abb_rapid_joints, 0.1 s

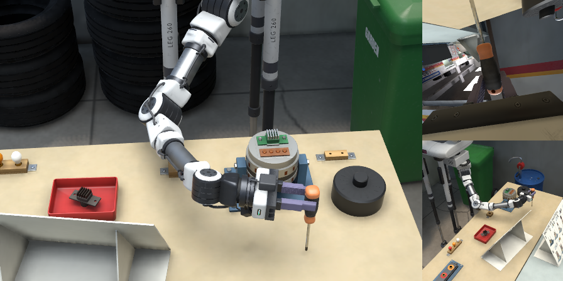R joints 42 60 -62 75 131 -60 -71, 884 126 177, 20 98 -4, -98 20 -1, 33. Torso joints 655. Base. Camera 1876 -158 1261, -74 5 -67, 8 100 0
MoveAbsJ [41.9,60.3,-62.3,75.3,130.8,-59.9,-71.1], vmax, fine, tool0;
g_MoveTo 32.6;
Set_torso [655.4];
Set_base [0.0,0.0,0.0];

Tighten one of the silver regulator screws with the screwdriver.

MoveAbsJ [41.7,59.9,-62.4,74.8,130.5,-60.1,-71.5], vmax, fine, tool0;
g_MoveTo 1.0;
Set_base [-0.1,0.1,0.0];
